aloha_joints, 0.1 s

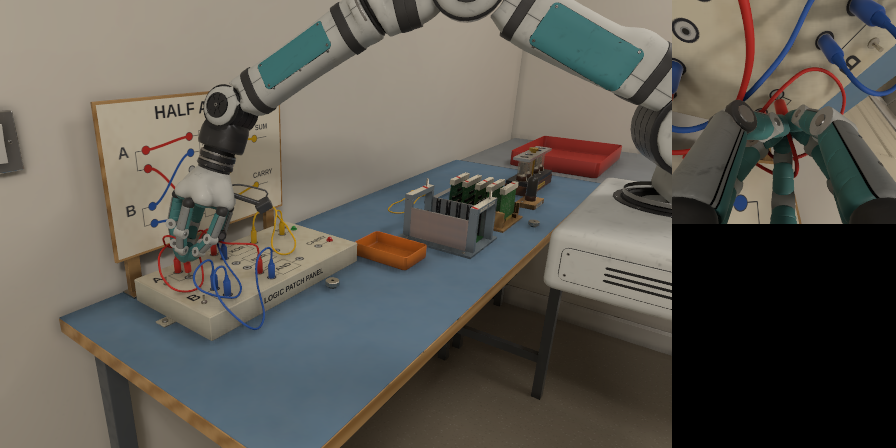R joints -23 53 70 22 44 -63, 706 347 89, 12 34 -93, 29 89 36, 4, tips 0 -4 140, 8 1 145, 8 10 148, -8 10 149, -9 0 145. Torso joints 714. Base. Camera 28 830 440, 56 -75 -35, -80 -61 1
[-0.401, 0.924, 1.221, 0.386, 0.776, -1.098, 0.02, 0.000, -0.004, 0.140, 0.008, 0.001, 0.145, 0.008, 0.010, 0.148, -0.008, 0.010, 0.149, -0.009, 0.000, 0.145, 0.714, 0.000, 0.000, 0.000]

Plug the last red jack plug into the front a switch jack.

[-0.400, 0.926, 1.223, 0.386, 0.774, -1.100, 0.00, 0.000, 0.002, 0.136, -0.006, 0.001, 0.136, 0.003, 0.003, 0.143, 0.000, -0.005, 0.140, 0.007, -0.001, 0.136, 0.714, 0.000, 0.000, 0.000]
